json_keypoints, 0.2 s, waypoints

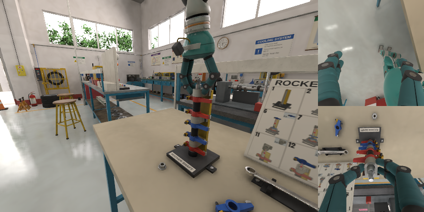R 571 -79 238, 14 -13 -98, 73 68 1, 23, tips 0 -21 145, 12 18 146, -12 20 147. L 271 381 344, 0 1 -100, 16 -99 -1, 126, tips 0 75 145, 12 -74 147, -12 -74 147. Base. Head 5 15. Camera 201 8 282, 96 8 -26, 9 -100 0
{"right": {"points": [553.8, -62.7, 356.1, 555.3, -93.4, 238.1, 587.0, -63.9, 238.7], "thumb": [0.0, -21.3, 145.0], "index": [11.5, 18.3, 146.3], "middle": [-11.5, 19.7, 146.8]}, "left": {"points": [271.3, 379.5, 463.6, 282.9, 308.8, 342.8, 259.5, 453.0, 344.4], "thumb": [0.0, 75.1, 145.4], "index": [11.5, -74.0, 146.6], "middle": [-11.5, -74.0, 146.6]}, "base": [0.0, 0.0, 0.000], "head": [0.086, 0.260]}

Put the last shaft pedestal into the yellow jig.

{"right": {"points": [553.8, -62.5, 356.5, 554.9, -93.7, 238.6, 587.3, -63.5, 239.2], "thumb": [0.0, -23.3, 145.0], "index": [11.5, 19.3, 146.3], "middle": [-11.5, 20.7, 146.8]}}
